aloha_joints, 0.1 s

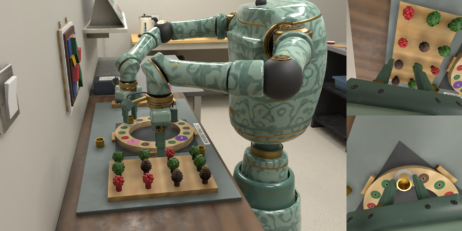R joints 95 19 -107 79 -114 85 76, 538 -99 58, 0 0 -100, -66 -75 0, 40. L joints 92 64 -88 105 120 -105 72, 471 345 144, 0 0 -100, -4 -100 0, 48. Torso joints 307. Base. Camera 564 1165 557, -14 -92 -36, -99 16 0
[1.601, 1.122, -1.531, 1.829, 2.090, -1.841, 1.251, 0.44, 1.656, 0.339, -1.874, 1.374, -1.992, 1.477, 1.334, 0.36, 0.307, 0.000, 0.000, 0.000]

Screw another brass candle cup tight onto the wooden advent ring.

[1.601, 1.122, -1.531, 1.828, 2.090, -1.841, 1.251, 0.44, 1.683, 0.328, -1.916, 1.373, -1.946, 1.442, 0.860, 0.36, 0.307, 0.000, 0.000, 0.000]
